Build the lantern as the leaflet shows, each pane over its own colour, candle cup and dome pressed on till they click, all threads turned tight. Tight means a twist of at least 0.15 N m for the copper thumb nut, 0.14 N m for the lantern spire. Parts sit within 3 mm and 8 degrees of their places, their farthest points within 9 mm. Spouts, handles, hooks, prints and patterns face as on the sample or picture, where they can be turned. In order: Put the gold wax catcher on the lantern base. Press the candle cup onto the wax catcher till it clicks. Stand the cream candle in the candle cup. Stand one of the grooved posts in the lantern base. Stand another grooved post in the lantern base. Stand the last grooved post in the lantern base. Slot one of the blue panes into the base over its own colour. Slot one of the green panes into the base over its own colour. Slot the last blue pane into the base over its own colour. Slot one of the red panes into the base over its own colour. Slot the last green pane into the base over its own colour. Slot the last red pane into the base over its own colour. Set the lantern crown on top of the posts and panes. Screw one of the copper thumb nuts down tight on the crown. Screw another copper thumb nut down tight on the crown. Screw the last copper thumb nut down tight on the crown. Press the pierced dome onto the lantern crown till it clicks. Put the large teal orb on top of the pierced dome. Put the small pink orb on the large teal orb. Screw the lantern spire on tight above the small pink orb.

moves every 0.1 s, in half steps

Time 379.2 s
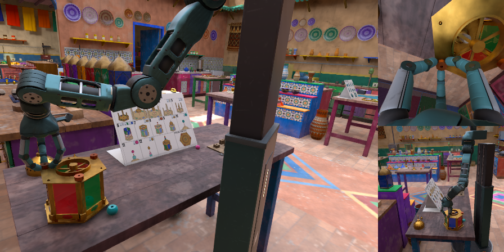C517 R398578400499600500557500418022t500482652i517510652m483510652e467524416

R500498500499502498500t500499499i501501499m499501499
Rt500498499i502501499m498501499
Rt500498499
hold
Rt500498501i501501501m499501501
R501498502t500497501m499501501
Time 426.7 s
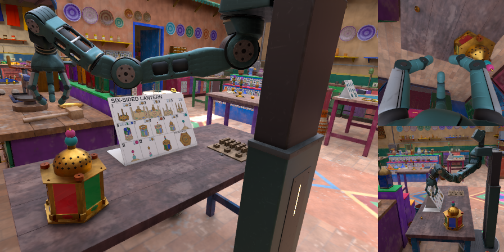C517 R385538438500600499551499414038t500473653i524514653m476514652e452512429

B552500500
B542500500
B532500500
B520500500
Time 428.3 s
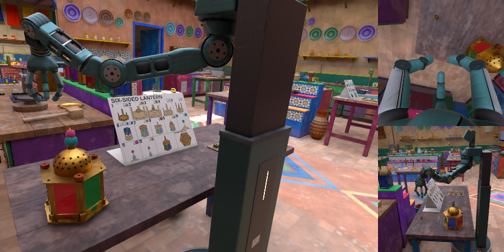C517 R372540455500600499553499415038t500473653i524514653m476514652e438515445

R511572536500480500500
R514590543500476500500
R516596545501472501500
R517598546501472501500
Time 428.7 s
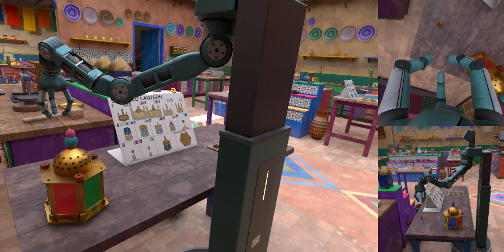C517 R374558463500600499567499425038t500473653i524514653m476514652e445531451

R514598546500472500500
R516600548500472500500
R514600546501472501500
R513594539500474503500
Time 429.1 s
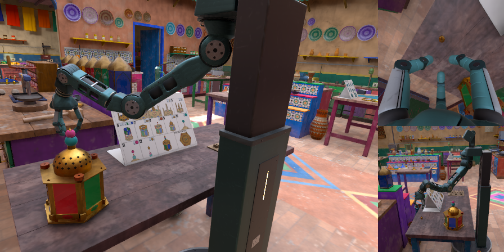C517 R377577472501600500579499439038t500473653i524514653m476514652e453544457

R511584530499478501500
R507564517500486500500
R502542506501494501500
R499520499501498501500
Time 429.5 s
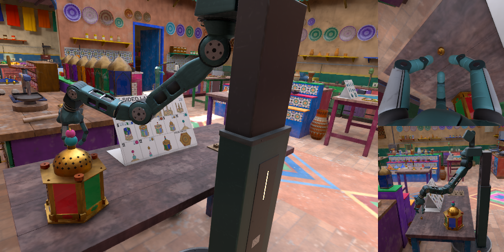C517 R379592477500600500587500450038t500473653i524514653m476514652e458550460

hold
hold
hold
R501512504
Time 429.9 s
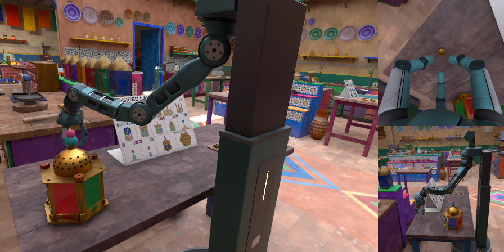C517 R379594477500600500587500451038t500473653i524514653m476514652e459550460

R500526506
R500542506
R498550504
R500552503
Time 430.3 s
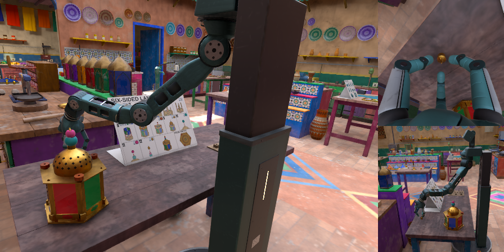C517 R379604478500600500587500451038t500473653i524514653m476514652e459551460

R501546501
R501534501
R500522500
R500510500
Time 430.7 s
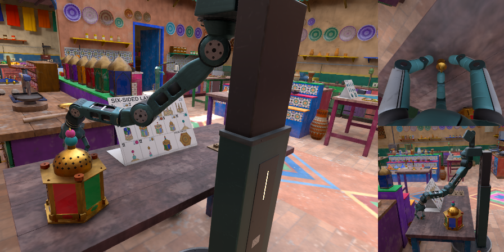C517 R379610478500600500587500450038t500473653i524514653m476514652e460551460

hold
hold
Rt500503500i497498500m502499500
Rt500505500i495497500m504498500
Rt500505500
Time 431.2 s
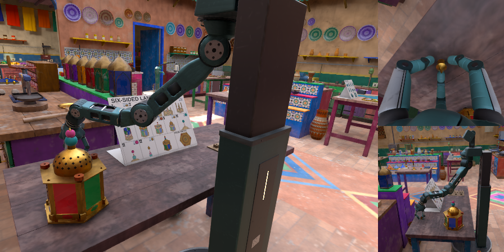C517 R379610478500600500587500451032t500476653i521512653m478513652e460551460

Rt500505500i495497500m504498500
Rt500505500i495497500m504498500
Rt500505500i495497500m504498500
Rt500505500i495497500m504498500
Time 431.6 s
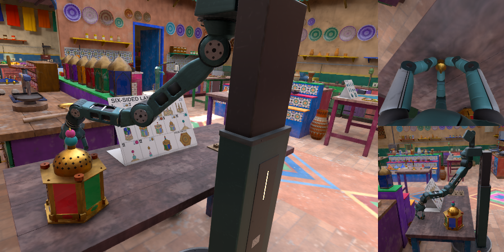C517 R379610478500600500587500451021t500482653i516509653m482510652e460551460

Rt500505500i495497500m504498500
Rt500502499i496498498m503499499
Rt500505497i492496495m507496496
Rt500508495i489493493m511494494
Ri488493493m511494494
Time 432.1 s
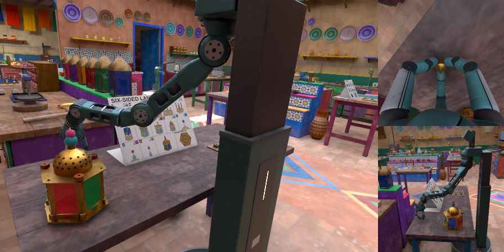C517 R379610478500600500587500451018t500483652i514508653m483510652e460551460

Rt500508496
Ri489494494
hold
hold
R500488500
